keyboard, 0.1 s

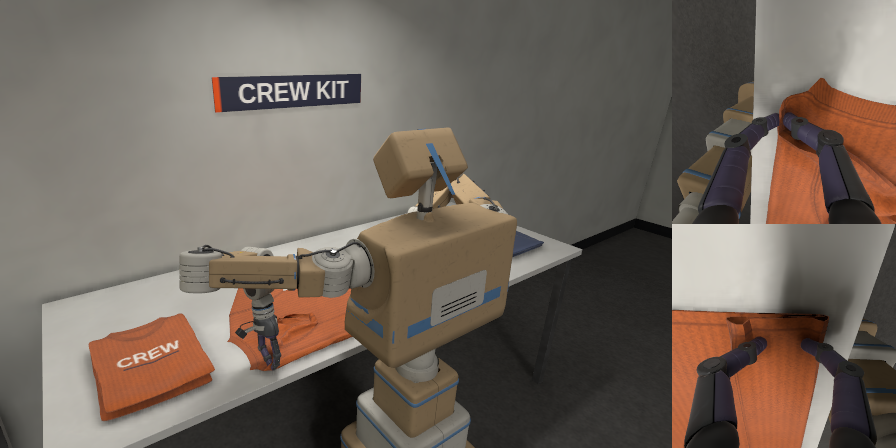R 302 814 1319, 0 100 0, 55 0 -84, 39, tips 0 -28 145, 0 28 146. L -178 811 952, 11 98 -17, -68 20 71, 0, tips 0 6 147, 0 -10 148. Base. Camera 1633, 0 37 93, 100 -1 0

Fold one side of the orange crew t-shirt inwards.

R> z2
